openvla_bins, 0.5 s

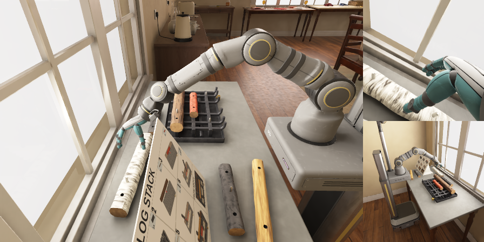R -175 86 730, -3 97 25, -99 -6 9, 74, tips 13 -4 105, 18 83 106, 3 83 105. Base. Camera 1373, -1 -83 -56

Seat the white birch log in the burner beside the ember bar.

132 163 138 127 128 128 209 128 131 128 128 125 128 128 124 128 128 128 128
